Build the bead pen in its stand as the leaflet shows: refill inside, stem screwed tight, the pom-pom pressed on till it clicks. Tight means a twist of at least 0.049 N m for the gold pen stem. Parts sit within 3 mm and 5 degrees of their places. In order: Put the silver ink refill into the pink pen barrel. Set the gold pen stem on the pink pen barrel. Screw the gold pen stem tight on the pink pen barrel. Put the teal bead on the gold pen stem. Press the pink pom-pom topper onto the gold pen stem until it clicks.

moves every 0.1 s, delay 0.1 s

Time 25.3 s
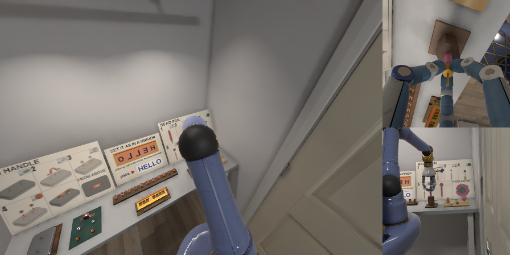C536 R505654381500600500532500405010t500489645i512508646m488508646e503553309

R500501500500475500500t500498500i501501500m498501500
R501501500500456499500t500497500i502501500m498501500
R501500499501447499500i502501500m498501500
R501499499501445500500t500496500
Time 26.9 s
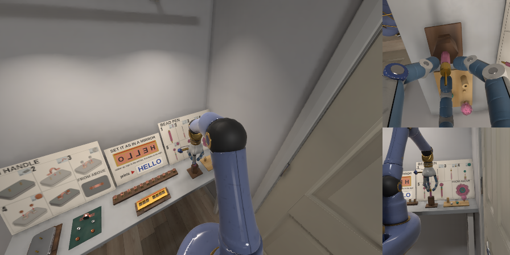C536 R505654381501600501502499600023t500481647i517510647m483510646e521550311

R501500500500445500500
R500500500500445499500
R500500499500446499500
R500500499500445499500
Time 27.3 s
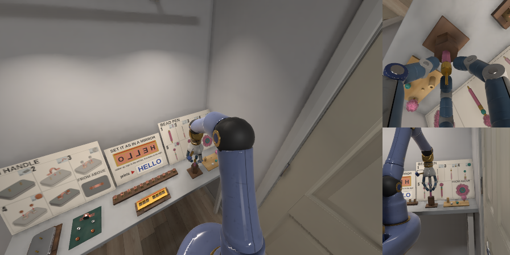C536 R505654381500600501429500571023t500481647i517510647m483510646e525550312

R501500500500445500500
R500500500500445500500
R500500500501445500500
R500499500501445499500
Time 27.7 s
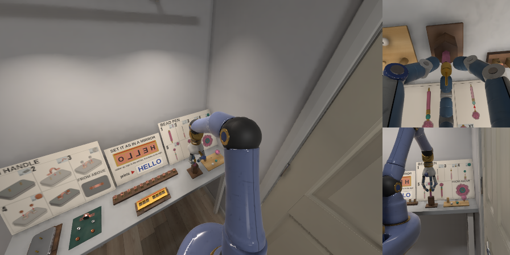C536 R505654381500600500400500497023t500481647i517510647m483510646e530551314

R500499499500445499500
R500500499500444499500
R501501500500446500500
R500500500500446500500
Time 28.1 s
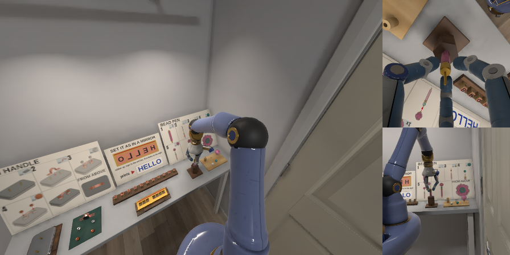C536 R505654380500600500442500418023t500481647i517510647m483510646e537553316

R500500500501446500500
R500500500501449500500
R500499500500468500500
R500500500500488500500
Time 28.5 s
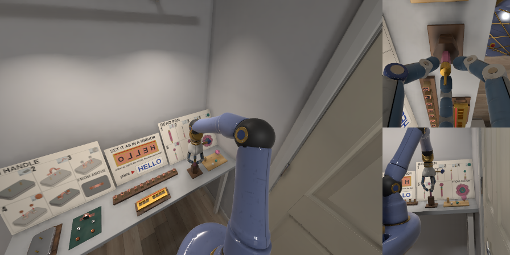C536 R505654380499600500507500400023t500481647i517510647m483510646e541554317

hold
hold
hold
hold
Rt500505500i495497500m504498500
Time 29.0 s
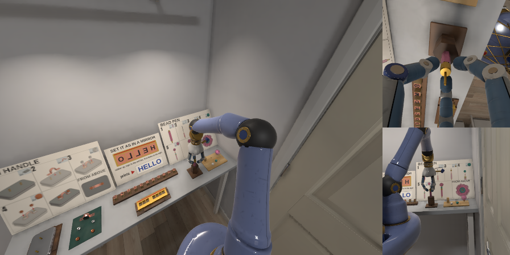C536 R505654380499600500517500401023t500481647i517510647m483510646e542554317

R500499500500501499500
Rt500506500i495497500m504498500
R500500500500501500500t500505500i496497500m504498500
R501500500500503500500t500502499i497498498m501499499
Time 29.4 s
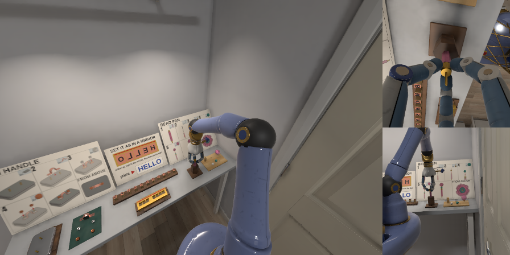C536 R505654381500600500516500401012t500486647i512507648m487508647e541554317

R500500500500508500500t500504497i493496496m505497497
R500500500500525500500t500507495i490494493m509495494
R500500500500544500500t500508496i490494494m509495495
R500500500500553500500t500508496i490494494m509494495
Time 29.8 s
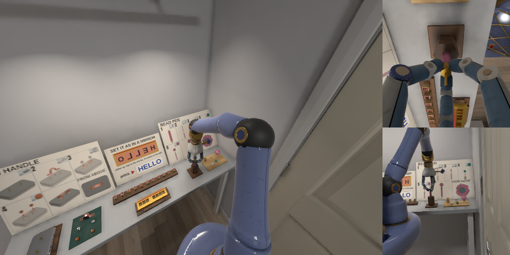C536 R505655380500600500480500402010t500487646i511506646m489507645e539553316

R500499501500555501500t500509496i489494494m510493495
R500499501500554501500t500510495i487494493m511492494
R500499500500554500500
R500499500500555500500m510491493
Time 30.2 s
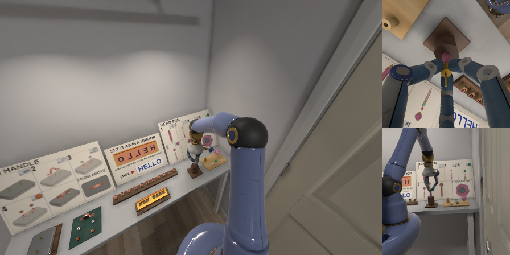C536 R505654381500600500416500447009t500487646i511505646m489508646e533552315

R500500501500556501500
R500500501499554501500
R500499501499554500500
R500499501500555500500
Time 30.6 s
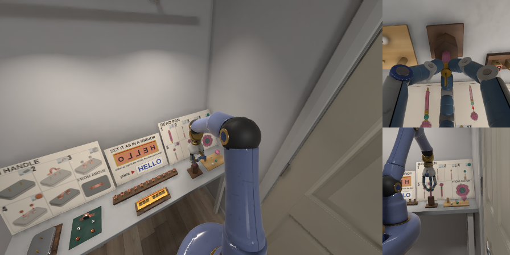C536 R505655381500600499403500526009t500487646i511505646m489508645e528551314

R500500501500554501500
R500500501500554501500i486495493m509490494
R500500501499555501500
R500500500499555500500
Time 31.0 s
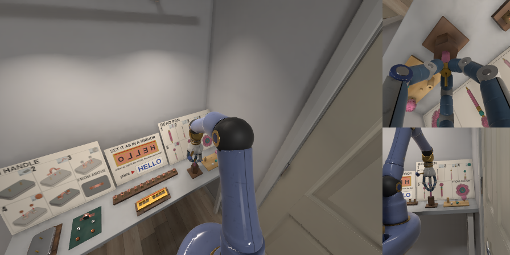C536 R505655381500600500443500582009t500487646i511505646m489507645e525551313

R501500500500555500500
R501500500500555500500
R500500500500555501500
R500500500500555501500
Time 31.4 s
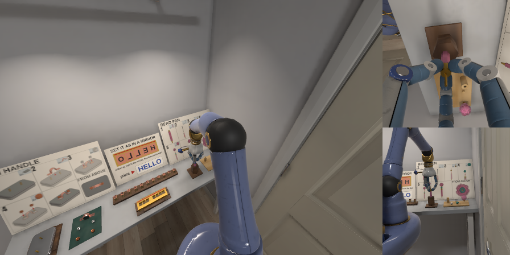C536 R505655381500600500530500595009t500487646i510506646m488506646e519551311

R500500500499555501500
R500500500499554501500
R500500500500554500500
R500500500500555500500
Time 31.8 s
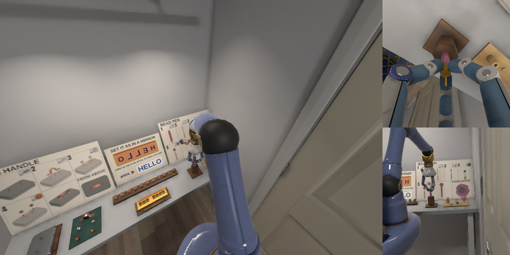C536 R505655381500600500590500543009t500487646i510506646m488506646e514551310

R500500500499555500500
R500500500499555501500
R500500500500554501500
R500500500500554500500
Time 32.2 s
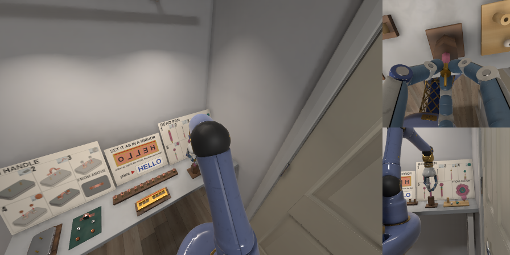C536 R505655381499600500593501464009t500487646i510506646m488506646e509552310

R499501500499555500500i489494494m511491493
R499501500499555500500
R500500500500550500500
R500500500500532500500
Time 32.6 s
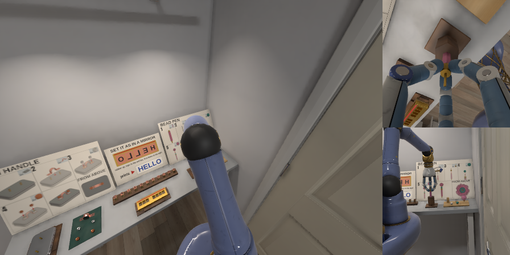C536 R505655381500600500548500412009t500487646i510506646m488506646e505553309

hold
hold
R499500501500500500500
hold
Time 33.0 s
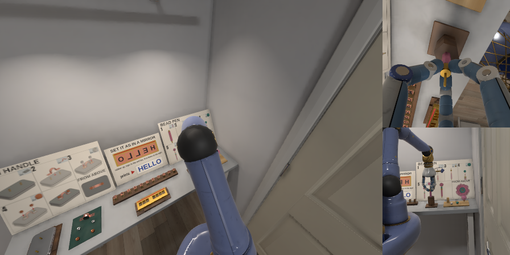C536 R505655381500600500530500405009t500487646i510506646m488506646e503554309

hold
R500500500500499500500t500508496i491495495m508493495
Rt500503499i497498499m503498499
R500500500500498500500t500499500i501500500m499500500
R500500500500495500500t500499500i501501500m499501500
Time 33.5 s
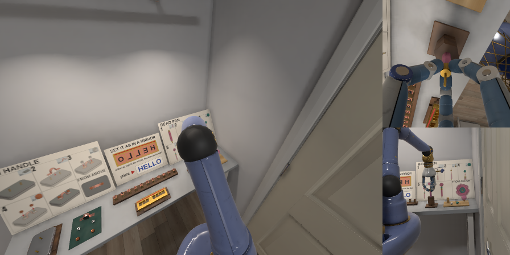C536 R505655381500600500531500405010t500487646i510506646m488507646e503554309

R500500500500476500500t500498500i501501500m498501500
R500500500501457500500t500498500i502501500m498501500
R500500500501447500500t500497500i503501500m497501500
R500499499501445499500
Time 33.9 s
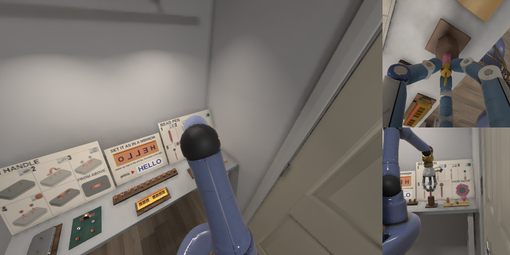C536 R505655381500600500568500427016t500484646i513508647m485508646e507552309

R500499500501444499500t500498500i503502500m499501500
R500499500500445500500
R500499500500445500500t500499500i502501500m500501500
R501499500501446500500t500499500m499501500
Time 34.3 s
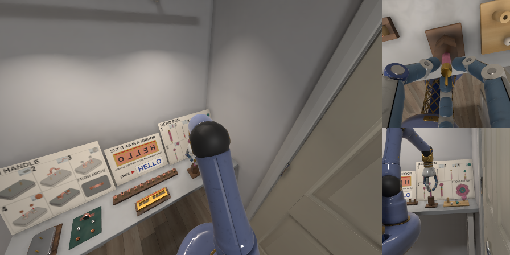C536 R505655381500600500600500490021t500482646i515509647m484509646e511551310

R501500499501445499500
R500500500500445499500
R500500500500445500500
R500500500500445500500
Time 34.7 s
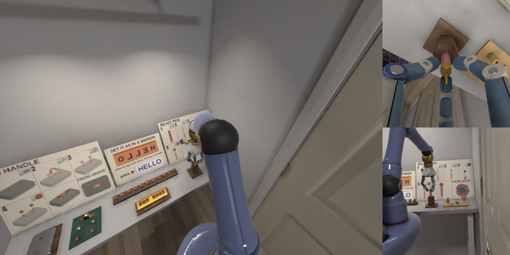C536 R505654381500600500569500573023t500481646i517510647m483510646e517551311

R501499500501444499500
R500500500501445499500
R500500500500445500500
R500500500500445500500
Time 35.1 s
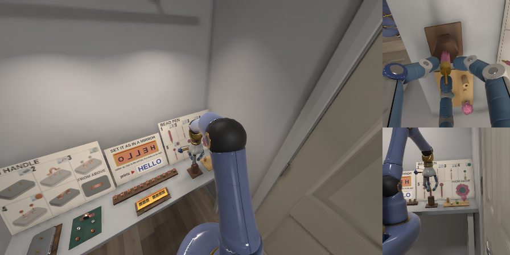C536 R505654381500600501504499600023t500481646i517510647m483510646e520550311

R500500500500445499500
R500500499500445499500
R500499500500445499500
R501499500500446500500
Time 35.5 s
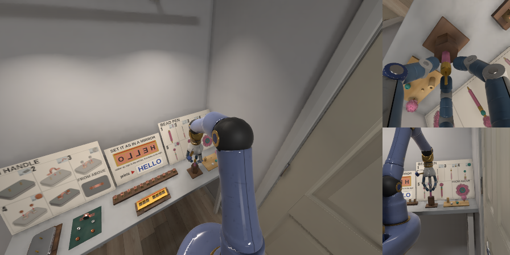C536 R505655381500600500422500563023t500481646i517510647m483510646e526551313

R500500499500445500500
R500500499501444500500
R500500500501445499500
R500500500500446499500
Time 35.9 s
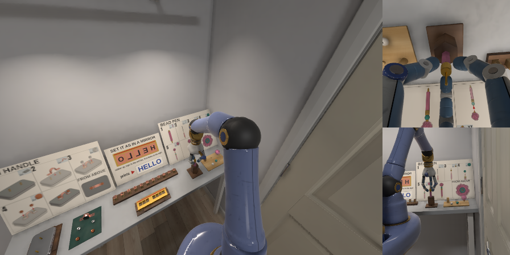C536 R505654380500600500400500496023t500481646i517510647m483510646e530551314

R500500500500445499500
R500500500501445500500
R500500499501445500500e517504504
R501500499500445499500
